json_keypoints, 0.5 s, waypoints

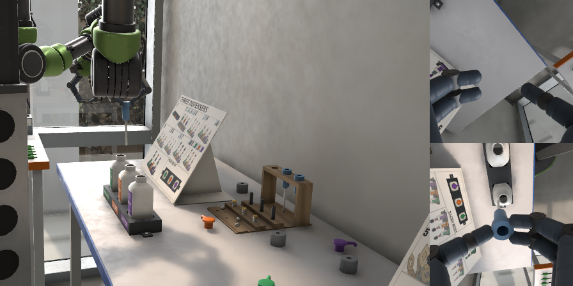R 317 95 274, -5 1 -100, -92 38 5, 17, tips 0 -17 129, 12 17 131, -12 16 131. L 367 386 242, 0 0 -100, -34 94 0, 45, tips 0 32 130, 12 -31 131, -12 -31 131. Base. Camera -479 -1051 464, 69 69 -20, 71 -70 5
{"right": {"points": [322.3, 93.6, 394.1, 333.7, 88.0, 273.4, 299.8, 102.1, 275.2], "thumb": [0.0, -17.4, 129.3], "index": [11.5, 17.1, 130.6], "middle": [-11.5, 15.9, 130.6]}, "left": {"points": [367.3, 386.5, 362.2, 355.8, 416.8, 242.1, 378.1, 355.2, 242.3], "thumb": [0.0, 31.7, 129.5], "index": [11.5, -30.8, 130.8], "middle": [-11.5, -30.8, 130.8]}, "base": [0.0, 0.0, 0.000]}

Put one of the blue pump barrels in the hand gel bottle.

{"right": {"points": [317.6, 99.1, 307.4, 318.7, 98.1, 186.9, 298.5, 106.1, 188.7], "thumb": [0.0, -10.6, 126.5], "index": [11.5, 9.6, 127.5], "middle": [-11.5, 9.2, 126.9]}, "left": {"points": [367.3, 386.4, 362.2, 355.9, 416.6, 242.2, 378.1, 355.2, 242.3], "thumb": [0.0, 31.9, 129.1], "index": [11.5, -30.8, 130.1], "middle": [-11.5, -30.8, 130.1]}, "base": [0.0, -0.1, 0.000]}
